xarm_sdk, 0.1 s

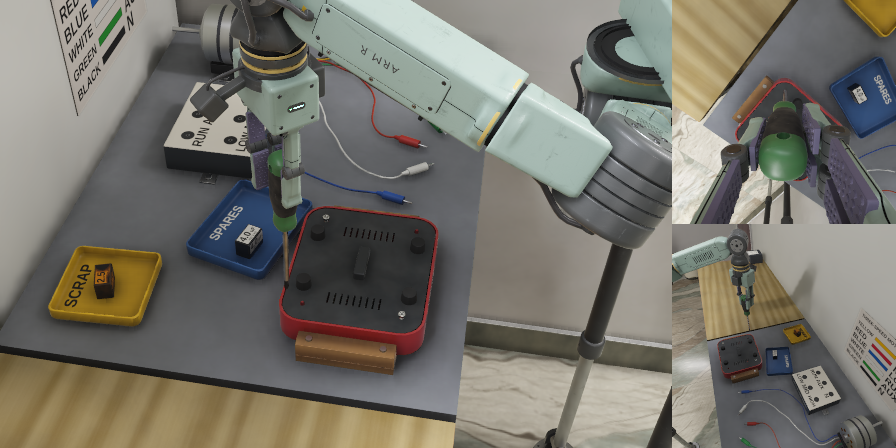R 655 138 256, -1 0 -100, 43 -90 0, 31. Base. Camera 659 885 886, -6 -73 -68, -100 8 0
arm.set_servo_cartesian([654.6, 137.6, 255.7, 180.0, 0.3, 25.5])
arm.set_gripper_position(220)
base.move(0.0, 0.0, 0.0)

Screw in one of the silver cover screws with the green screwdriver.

arm.set_servo_cartesian([622.8, 140.8, 254.7, 180.1, 0.4, 45.9])
arm.set_gripper_position(5)
base.move(0.0, -0.1, 0.0)
